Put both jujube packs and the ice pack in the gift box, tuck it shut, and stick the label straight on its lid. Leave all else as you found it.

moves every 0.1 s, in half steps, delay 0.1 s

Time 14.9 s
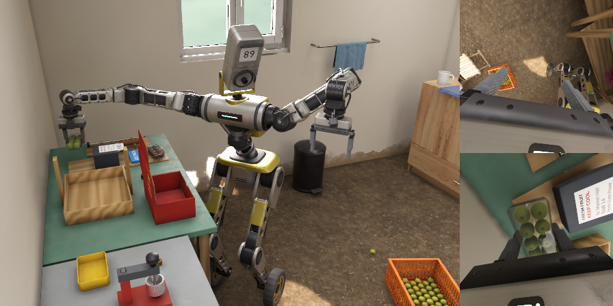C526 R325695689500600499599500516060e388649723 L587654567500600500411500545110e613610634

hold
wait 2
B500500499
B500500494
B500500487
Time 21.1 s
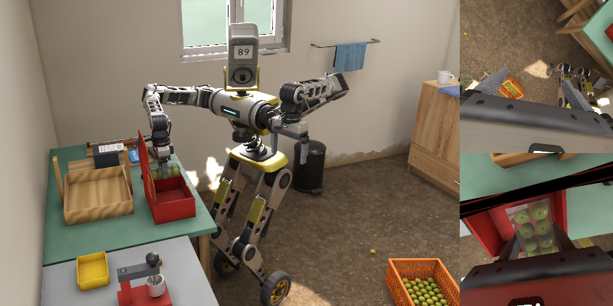C526 R437698616500600500465500594060e419639686 L551654561500600500430500571110e597610616

hold
R500512500
R501534502
R501556502
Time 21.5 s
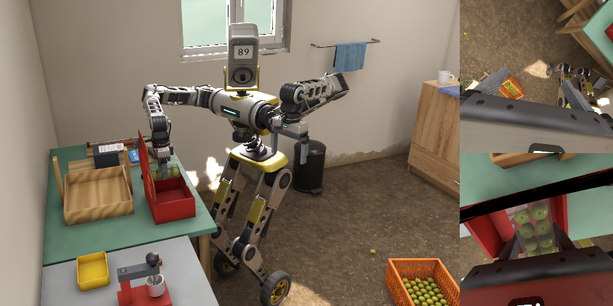C526 R437702616500600500465500594060e419640686 L551654561500600500430500571110e597610616

R500564500
R500566500
R502566499
R500560500
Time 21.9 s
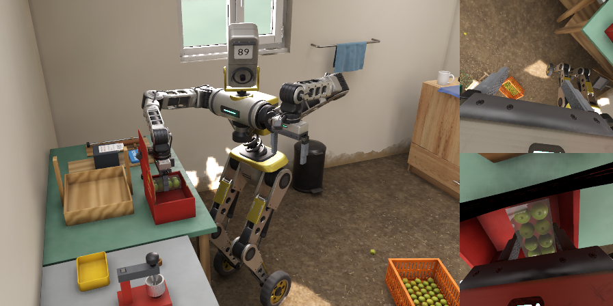C526 R437716616500600500465500594060e418648684 L551654561500600500430500571110e597610616

R500550500
R500538500
R500528500
R500518500500500500508
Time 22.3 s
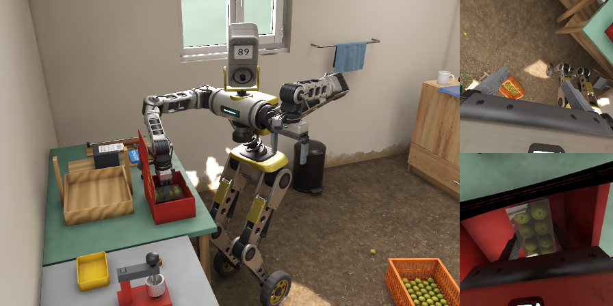C526 R437725616500600500465500594060e419652683 L551654561500600500430500571110e597610616

R500508500
hold
hold
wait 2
R500468500
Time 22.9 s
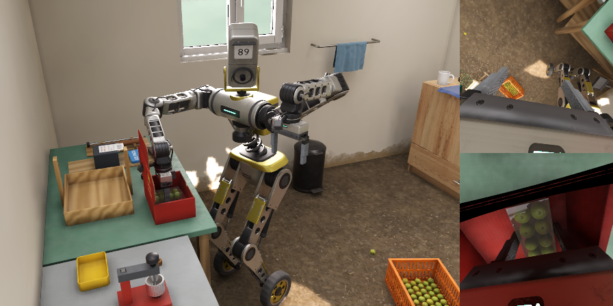C526 R437726616500600500465500594068e419653683 L551654561500600500430500571110e597610616

R500434500
R500410500
R501404504
R496418517500506500500e494450521
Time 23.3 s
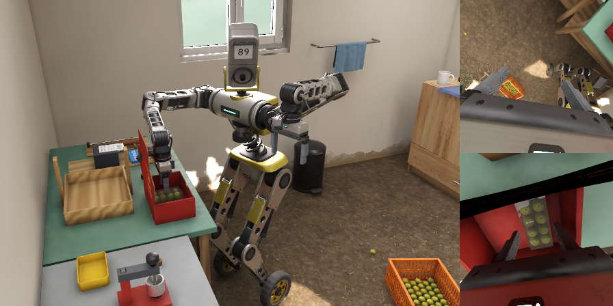C526 R437709616500600500465500594068e418644685 L551654561500600500430500571110e597610616

R490444532500512500500
R484472555500522500500
R478490576502530499500
R475500592502536499500
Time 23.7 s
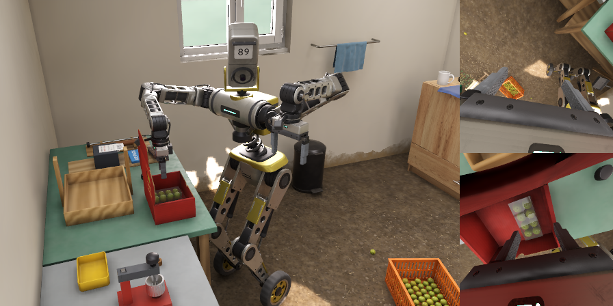C526 R433701627500600500480500598068e412638696 L551654561500600500430500571110e597610616

R473502596500538500500
R473504596500538500500
R473504596500538500503e475492594
R474504597502538499500e482492596
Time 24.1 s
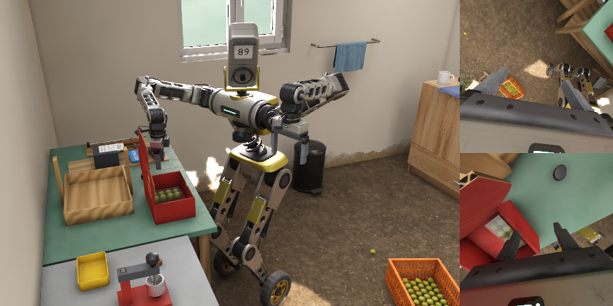C526 R428702648500600499508501600069e405636716 L551654561500600500430500571110e597610616

R474502597502536499505
R473502596502536499500
R473502596500538500503
R473502596500538500500
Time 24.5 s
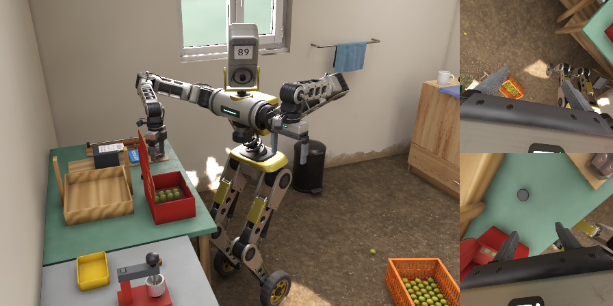C526 R422702668500600499535501594077e403638738 L551654561500600500430500571110e597610616

R474502597503538500500
R473504596503538500500
R473504596500538500500
R472502597500538500500
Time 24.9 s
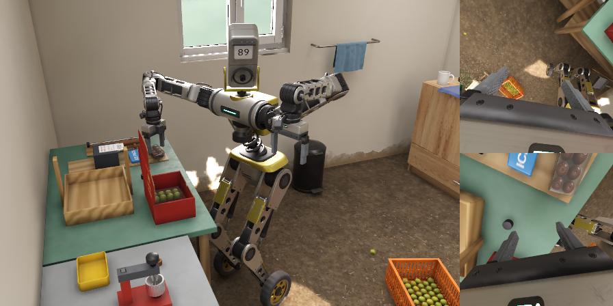C526 R416703689500600499560501580077e407645761 L551654561500600500430500571110e597610616

R473502598502536499500
R473504596503536500500
R473504593503536500500
R477502579500532500500
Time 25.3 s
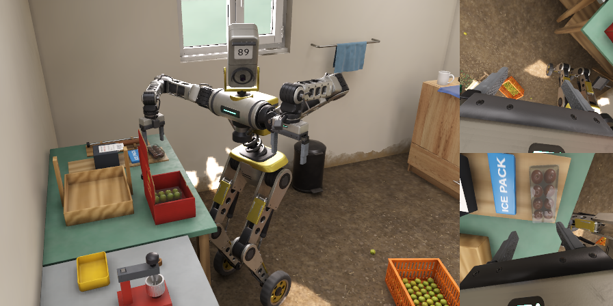C526 R410703709500600500579500561077e418655781 L551654561500600500430500571110e597610616

R483500561500524500500
R490500535501514502500
hold
hold
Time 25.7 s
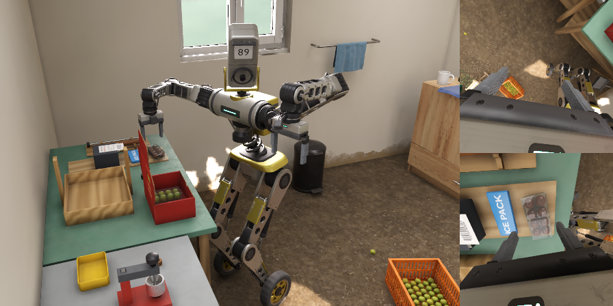C526 R408704718500600499586501551077e425660787 L551654561500600500430500571110e597610616

R500500500
R501504502
R504522502
R505542503
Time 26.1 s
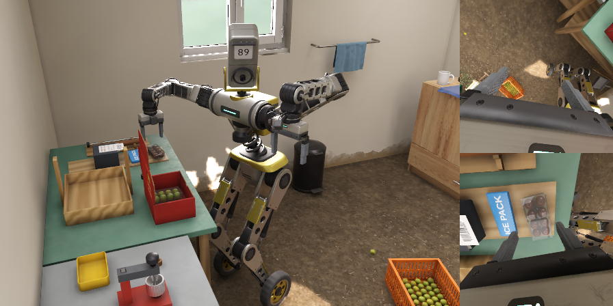C526 R408705718500600500586500551077e425660788 L551654561500600500430500571110e597610616

R505554503e509510505
R504554502e507510505
R501550502e504506502
R501548502e502502499
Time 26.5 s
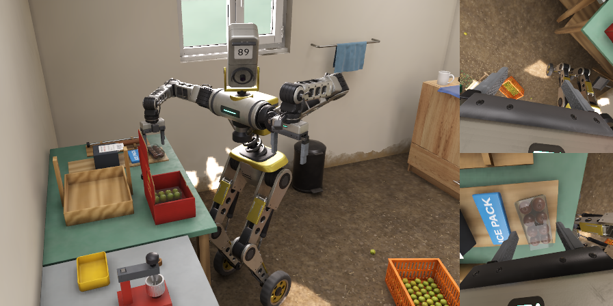C526 R409717719500600500586500551077e426662789 L551654561500600500430500571110e597610616

R500544500
R499540498
R500526500
hold
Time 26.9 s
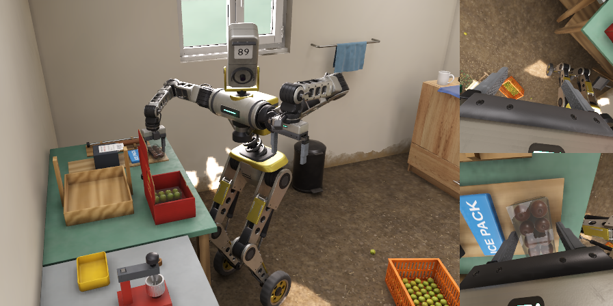C526 R409725718500600500586500551077e426661788 L551654561500600500430500571110e597610616

hold
R500498500500500500497
hold
R500500500500500500497
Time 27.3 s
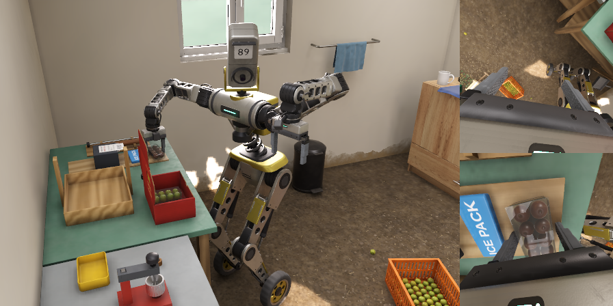C526 R409725719500600500586500551074e426661788 L551654561500600500430500571110e597610616

hold
R500500500500500500497
hold
R500500500500500500497
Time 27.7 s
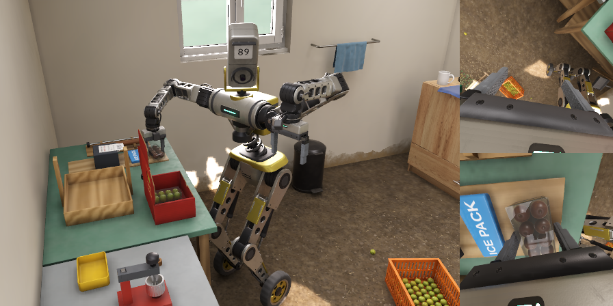C526 R409725719500600500586500551068e426661788 L551654561500600500430500571110e597610616

hold
R500500500500500500497
hold
R500500500500500500497
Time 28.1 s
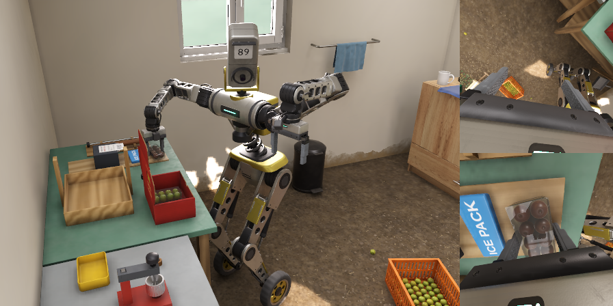C526 R409725719500600500586500551062e426661788 L551654561500600500430500571110e597610616

hold
R500500500500500500497
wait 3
R500470500
R500440497500498500500
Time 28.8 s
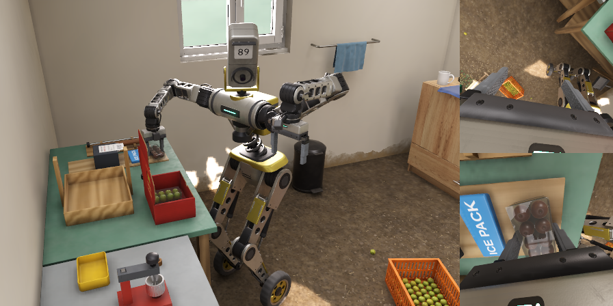C526 R409723719500600500586500551060e426662789 L551654561500600500430500571110e597610616

R503432482500494500500
R508442462500488500500
R513456434500482500500
R519468411502474499500
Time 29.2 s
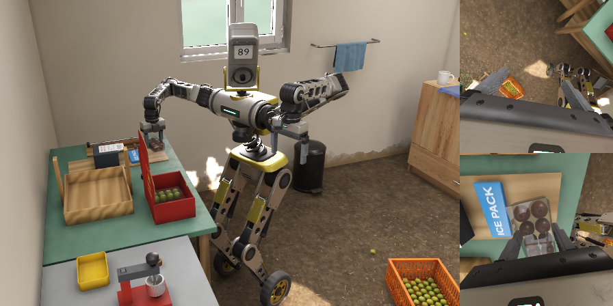C526 R411710711499600500581501558060e420657783 L551654561500600500430500571110e597610616

R523474397502470499500
R523474394500468500500
R529474395497468500500e454444390
R532474395499468498500
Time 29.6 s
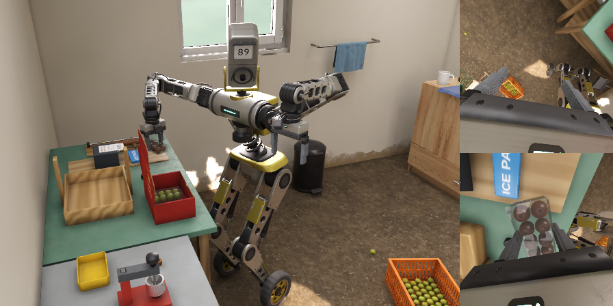C526 R416705689500600500566500575060e407644760 L551654561500600500430500571110e597610616

R533476396500468500500
R536478397498466501500
R539478397497466500500
R539478397499466498500e504474390
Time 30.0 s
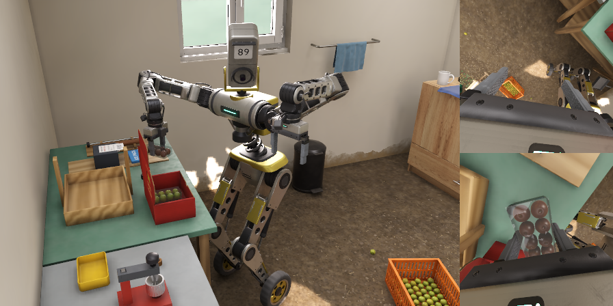C526 R424700666500600500545500589060e403637735 L551654561500600500430500571110e597610616

R537480398500466500500e512478390
R539482397498466501500e521484391
R539486397498464501500e526492394
R539490397500464500500e533496399
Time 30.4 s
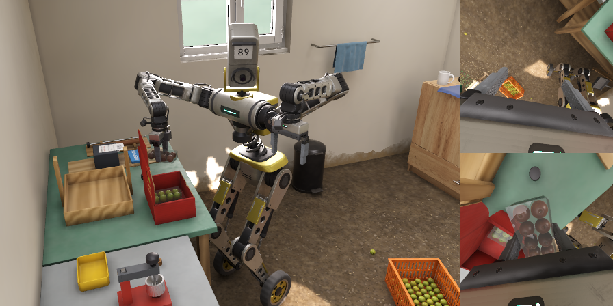C526 R432696644500600500521500598060e407633711 L551654561500600500430500571110e597610616

R536494397500464500500
R533498394497462500500
R528502393497464500500
R522506393500464500500
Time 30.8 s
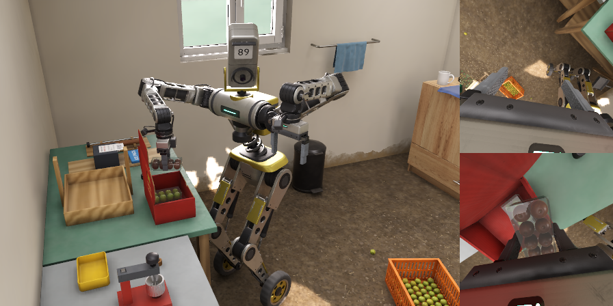C526 R440695622500600500494500600060e417636690 L551654561500600500430500571110e597610616

R518510391500466500500
R515512393498466501500
R511510407498472501500
R508506428498478501500
